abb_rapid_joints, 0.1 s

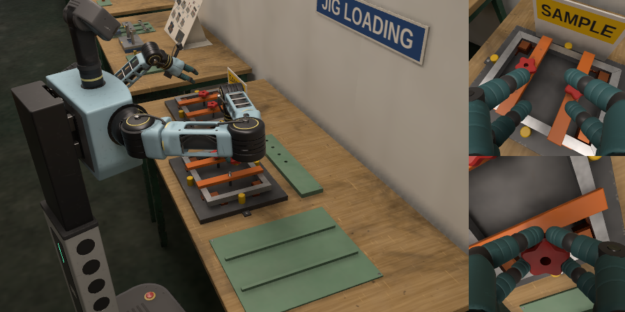R joints 94 54 -96 120 -90 86 -75, 410 -175 126, 2 0 -100, 78 -63 2, 1, tips 19 -10 127, 19 7 126, -19 21 130, -19 -23 131. L joints 20 42 -6 124 -154 88 -57, 554 329 206, 75 13 -65, 17 -99 0, 31, tips 19 24 131, 19 -24 131, -19 -24 131, -19 27 131. Torso joints 723. Base. Camera -355 -1258 966, 48 69 -54, 80 -59 -4
T_ROB_R: MoveAbsJ [94.2,53.8,-96.1,120.2,-90.5,86.1,-74.8], vmax, fine, tool0;
T_ROB_R: g_MoveTo 0.8;
T_ROB_R: Set_thumb [18.6,-10.2,126.6];
T_ROB_R: Set_index [18.6,6.8,126.0];
T_ROB_R: Set_middle [-18.6,20.6,130.3];
T_ROB_R: Set_ring [-18.6,-22.8,130.7];
T_ROB_L: MoveAbsJ [20.2,42.3,-5.6,124.1,-154.3,88.1,-57.2], vmax, fine, tool0;
T_ROB_L: g_MoveTo 31.0;
T_ROB_L: Set_thumb [18.6,23.7,131.3];
T_ROB_L: Set_index [18.6,-23.5,131.1];
T_ROB_L: Set_middle [-18.6,-23.5,131.3];
T_ROB_L: Set_ring [-18.6,27.0,131.1];
Set_torso [722.6];
Set_base [0.0,0.0,0.0];

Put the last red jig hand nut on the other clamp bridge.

T_ROB_R: MoveAbsJ [92.3,53.3,-97.3,123.3,-92.0,84.5,-80.1], vmax, fine, tool0;
T_ROB_R: g_MoveTo 0.0;
T_ROB_R: Set_thumb [18.5,-7.5,125.4];
T_ROB_R: Set_index [18.6,0.0,122.6];
T_ROB_R: Set_middle [-18.6,-1.9,120.5];
T_ROB_R: Set_ring [-18.6,2.2,120.6];
T_ROB_L: MoveAbsJ [20.3,42.3,-5.7,124.0,-154.3,88.1,-57.2], vmax, fine, tool0;
T_ROB_L: g_MoveTo 31.2;
T_ROB_L: Set_index [18.6,-24.1,131.3];
T_ROB_L: Set_ring [-18.6,27.1,131.9];
